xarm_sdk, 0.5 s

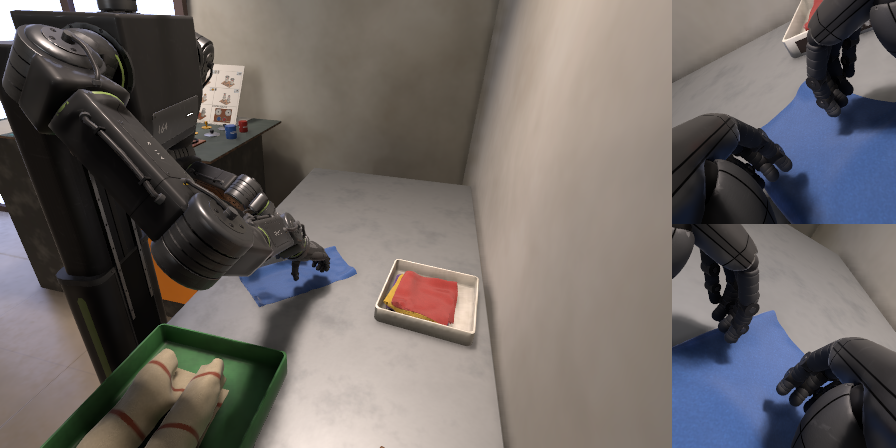R 369 36 839, -9 15 -98, 63 77 6, 52, tips 13 7 104, 18 71 105, 3 72 105, -11 72 102, -23 74 91. L 315 111 838, 11 -14 -98, -95 -32 -6, 52, tips 13 -7 104, 18 -71 106, 4 -72 105, -10 -72 103, -23 -73 92. Base. Camera 484 -719 1383, -5 88 -48, 100 7 3
right.set_servo_cartesian([368.8, 35.9, 838.6, 176.6, -9.4, 141.4])
right.set_gripper_position(546)
right.move_thumb(12.6, 7.1, 104.5)
right.move_index(17.7, 71.4, 105.3)
right.move_middle(3.1, 71.7, 105.3)
right.move_ring(-10.7, 71.9, 102.4)
right.move_little(-23.2, 74.1, 91.4)
left.set_servo_cartesian([315.1, 111.1, 838.2, -176.7, -9.5, -71.8])
left.set_gripper_position(548)
left.move_thumb(12.7, -6.9, 104.2)
left.move_index(18.0, -71.0, 105.6)
left.move_middle(3.7, -72.0, 105.1)
left.move_ring(-10.4, -71.6, 102.5)
left.move_little(-22.9, -72.5, 92.5)
base.move(0.0, 0.0, 0.0)

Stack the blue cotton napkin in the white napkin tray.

right.set_servo_cartesian([367.9, 35.4, 815.4, 178.4, -9.5, 140.7])
right.set_gripper_position(545)
right.move_thumb(12.7, 7.2, 104.5)
right.move_index(17.7, 71.6, 105.3)
right.move_middle(3.2, 72.0, 105.3)
right.move_ring(-10.6, 72.1, 102.4)
right.move_little(-23.1, 74.0, 91.4)
left.set_servo_cartesian([314.7, 112.0, 814.6, -178.2, -9.9, -71.5])
left.set_gripper_position(545)
left.move_thumb(12.7, -7.0, 104.2)
left.move_index(18.0, -71.2, 105.6)
left.move_middle(3.7, -72.1, 105.2)
left.move_little(-22.3, -70.8, 91.8)
base.move(0.1, -0.2, 0.0)
